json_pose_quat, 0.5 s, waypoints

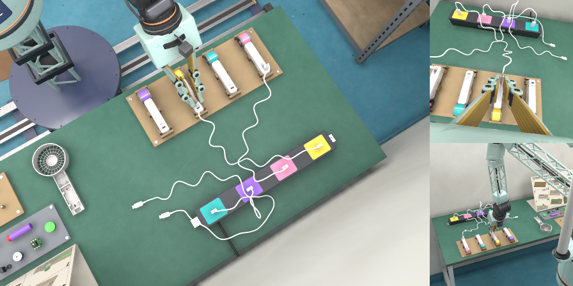R 573 364 82, 47 0 -88, 1 -100 0, 11. Base. Camera 870 241 1024, -17 11 -98, 52 86 1
{"arm": {"position": [0.573, 0.364, 0.082], "rotation": [0.001, 0.971, 0.006, 0.241], "gripper": 0.011}, "base": [0.000, 0.000, 0.000]}

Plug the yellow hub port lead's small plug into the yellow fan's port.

{"arm": {"position": [0.574, 0.363, 0.076], "rotation": [0.001, 0.970, 0.006, 0.241], "gripper": 0.000}}
